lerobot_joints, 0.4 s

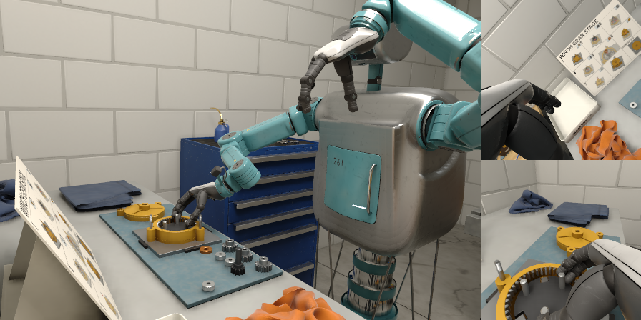R joints 69 36 -85 110 15 -107 164, 554 -223 869, 64 9 -76, 13 -99 0, 60, tips 15 11 124, 21 86 126, 4 85 125. L joints 113 48 -55 116 83 -112 62, 446 220 1212, 0 0 -100, -100 0 0, 96, tips 15 12 123, 21 -106 124, 4 -106 125. Torso joints 271. Base. Camera 903 709 1226, -49 -85 -18, -87 49 4
{"right_j1.pos": 69.2, "right_j2.pos": 36.5, "right_j3.pos": -85.5, "right_j4.pos": 110.3, "right_j5.pos": 14.6, "right_j6.pos": -107.2, "right_j7.pos": 164.2, "right_grip.pos": 62, "right_thumb_x.pos": 14.9, "right_thumb_y.pos": 10.8, "right_thumb_z.pos": 124.4, "right_index_x.pos": 21.5, "right_index_y.pos": 86.4, "right_index_z.pos": 125.6, "right_middle_x.pos": 3.7, "right_middle_y.pos": 84.7, "right_middle_z.pos": 124.9, "left_j1.pos": 113.2, "left_j2.pos": 48.4, "left_j3.pos": -55.5, "left_j4.pos": 116.0, "left_j5.pos": 83.5, "left_j6.pos": -111.5, "left_j7.pos": 61.8, "left_grip.pos": 100, "left_thumb_x.pos": 15.2, "left_thumb_y.pos": 12.0, "left_thumb_z.pos": 123.1, "left_index_x.pos": 21.2, "left_index_y.pos": -105.7, "left_index_z.pos": 124.2, "left_middle_x.pos": 4.1, "left_middle_y.pos": -106.2, "left_middle_z.pos": 125.3, "t1.pos": 271.1, "forward.pos": 0.0, "left.pos": 0.0, "turn_left.pos": 0.0}

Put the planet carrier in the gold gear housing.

{"right_j1.pos": 69.2, "right_j2.pos": 36.5, "right_j3.pos": -85.5, "right_j4.pos": 110.3, "right_j5.pos": 14.6, "right_j6.pos": -107.2, "right_j7.pos": 164.3, "right_grip.pos": 60, "right_thumb_x.pos": 14.9, "right_thumb_y.pos": 9.6, "right_thumb_z.pos": 124.4, "right_index_x.pos": 21.3, "right_index_y.pos": 87.5, "right_index_z.pos": 125.6, "right_middle_x.pos": 3.8, "right_middle_y.pos": 85.6, "right_middle_z.pos": 124.9, "left_j1.pos": 113.2, "left_j2.pos": 48.4, "left_j3.pos": -55.5, "left_j4.pos": 116.0, "left_j5.pos": 83.5, "left_j6.pos": -111.5, "left_j7.pos": 61.8, "left_grip.pos": 100, "left_thumb_x.pos": 15.2, "left_thumb_y.pos": 12.0, "left_thumb_z.pos": 123.1, "left_index_x.pos": 21.2, "left_index_y.pos": -105.7, "left_index_z.pos": 124.2, "left_middle_x.pos": 4.1, "left_middle_y.pos": -106.2, "left_middle_z.pos": 125.3, "t1.pos": 271.2, "forward.pos": -0.1, "left.pos": -0.1, "turn_left.pos": 0.0}
